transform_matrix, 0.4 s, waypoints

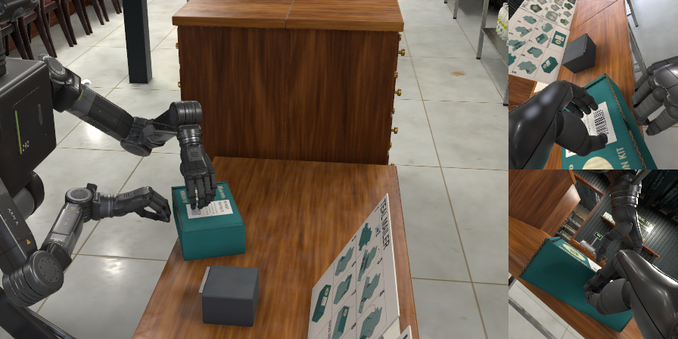R 374 75 61, 66 26 -71, 66 25 71, 0, tips 14 40 123, 21 49 125, 4 49 125, -12 51 122, -27 53 109. L 452 75 114, 0 0 -100, -44 90 0, 42, tips 16 -19 124, 21 -74 125, 3 -76 126, -12 -75 122, -27 -77 109. Base. Camera 827 -1425 929, -13 89 -43, 99 14 0
right matrix: -0.360 0.662 0.658 0.374 0.933 0.253 0.256 0.075 0.003 0.706 -0.708 0.061; gripper: 0.000; thumb: 0.014 0.040 0.123; index: 0.021 0.049 0.125; middle: 0.004 0.049 0.125; ring: -0.012 0.051 0.122; little: -0.027 0.053 0.109
left matrix: -0.896 -0.444 0.002 0.452 -0.444 0.896 0.003 0.075 -0.003 0.002 -1.000 0.114; gripper: 0.042; thumb: 0.016 -0.019 0.124; index: 0.021 -0.074 0.125; middle: 0.003 -0.076 0.126; ring: -0.012 -0.075 0.122; little: -0.027 -0.077 0.109
base: 0.000 0.000 0.000

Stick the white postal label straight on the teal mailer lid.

right matrix: -0.360 0.661 0.658 0.398 0.933 0.253 0.256 0.084 0.003 0.706 -0.708 0.058; thumb: 0.015 0.043 0.122; index: 0.022 0.051 0.125; little: -0.028 0.054 0.109
left matrix: -0.818 -0.576 0.017 0.433 -0.576 0.817 -0.025 0.142 0.000 -0.030 -1.000 0.145; gripper: 0.044; thumb: 0.016 -0.018 0.124; index: 0.021 -0.077 0.125; middle: 0.004 -0.076 0.126; ring: -0.012 -0.078 0.122; little: -0.027 -0.079 0.109
